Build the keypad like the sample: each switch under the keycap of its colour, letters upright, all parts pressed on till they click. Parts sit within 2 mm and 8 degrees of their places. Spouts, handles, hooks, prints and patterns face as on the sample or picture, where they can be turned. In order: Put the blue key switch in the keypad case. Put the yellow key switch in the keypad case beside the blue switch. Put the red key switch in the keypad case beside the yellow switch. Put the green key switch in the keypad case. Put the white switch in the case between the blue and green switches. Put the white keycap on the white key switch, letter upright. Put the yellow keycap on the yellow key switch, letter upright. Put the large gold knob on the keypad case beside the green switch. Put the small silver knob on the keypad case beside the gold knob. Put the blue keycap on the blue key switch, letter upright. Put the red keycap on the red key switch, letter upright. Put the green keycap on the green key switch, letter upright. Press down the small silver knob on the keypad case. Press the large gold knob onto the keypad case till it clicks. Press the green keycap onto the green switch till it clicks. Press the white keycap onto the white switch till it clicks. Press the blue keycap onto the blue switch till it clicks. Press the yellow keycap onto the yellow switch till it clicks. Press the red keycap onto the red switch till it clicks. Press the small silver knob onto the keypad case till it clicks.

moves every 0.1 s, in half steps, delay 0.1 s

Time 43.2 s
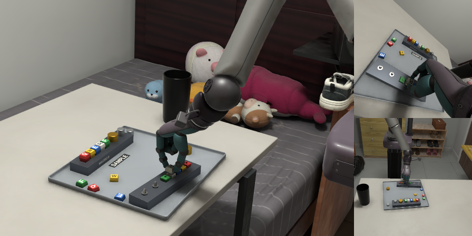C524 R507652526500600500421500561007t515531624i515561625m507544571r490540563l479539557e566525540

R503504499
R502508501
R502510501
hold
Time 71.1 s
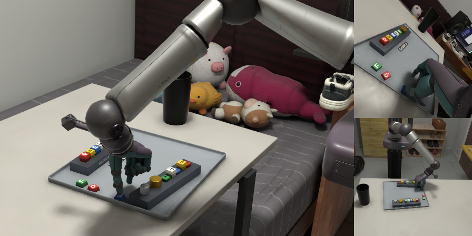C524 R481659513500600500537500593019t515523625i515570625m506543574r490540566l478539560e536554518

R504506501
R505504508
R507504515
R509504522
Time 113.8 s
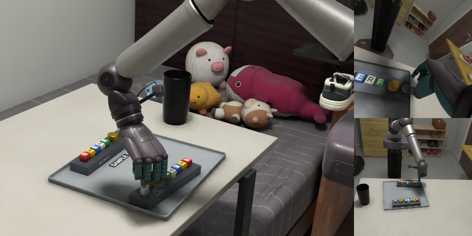C524 R496650501500600501566501424016t514525625i515567625m506544574r490540566l479539559e541540515

hold
R504496501t501501499
hold
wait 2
R504486500t500493500i500507500
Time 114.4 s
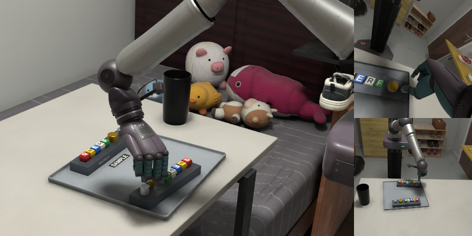C524 R496649501500600500565500424015t515526624i515567625m506544574r490540566l479539559e541539516

R506470500t500483500i500517500
R522446498
R540430496i500509500
R560428492
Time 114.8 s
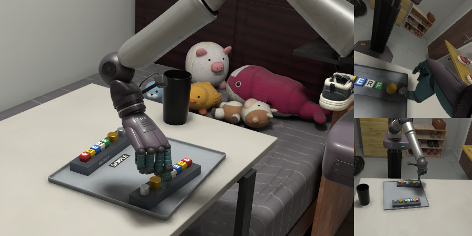C524 R499642501500600500565500424039t515510624i515584625m506544574r490540566l479539559e544533515

R572436490
R567450491e547438489
R553464494
R533478497
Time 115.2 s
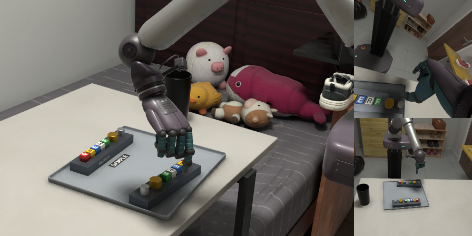C524 R508633500500600500565500424040t515509624i515584625m506544574r490540566l479539559e551523515

R516490497
hold
hold
hold
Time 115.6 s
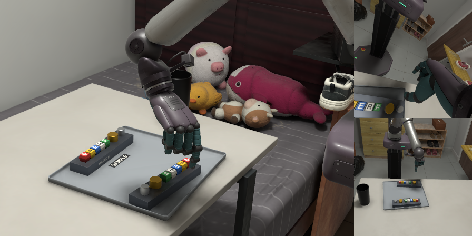C524 R511632499500600500565500424040t515509624i515584625m506544574r490540566l479539559e554520514

hold
hold
hold
hold
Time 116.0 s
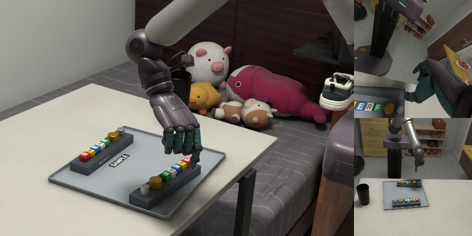C524 R511632499500600500565500424040t515509624i515584625m506544574r490540566l479539559e554520514

hold
hold
hold
hold
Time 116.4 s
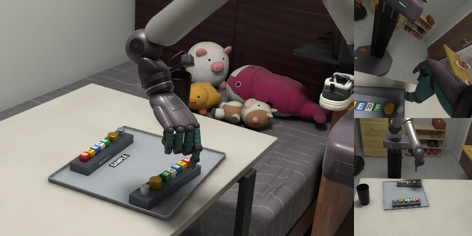C524 R511632499500600500565500424040t515509624i515584625m506544574r490540566l479539559e554520514

done
